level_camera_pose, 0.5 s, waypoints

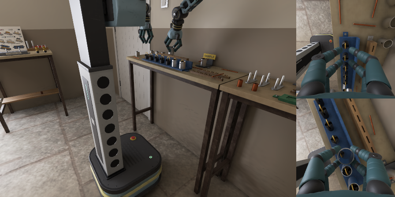R 152 130 1035, -10 89 45, 98 0 22, 20, tips 19 -18 130, 19 18 131, -19 18 130, -19 -17 131. L -15 103 1246, 1 100 0, 83 0 56, 13, tips 19 15 131, 19 -15 131, -19 -15 131, -19 16 131. Base. Camera 1063, -1 43 90, 100 1 0
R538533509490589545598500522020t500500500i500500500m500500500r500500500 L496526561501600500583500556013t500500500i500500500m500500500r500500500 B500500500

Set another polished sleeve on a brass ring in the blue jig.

R533535507485589543595500532005t500503499i500492497m500494498r500509497 L496526561501600500582500557012i500500501
